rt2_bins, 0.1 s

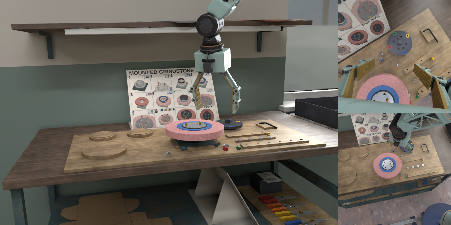R 682 386 121, 16 -13 -98, -67 -75 -1, 143. Base. Camera -508 852 381, 95 -21 -21, -23 -97 -3

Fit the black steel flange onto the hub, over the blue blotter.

0 140 113 125 127 127 149 103 128 128 128
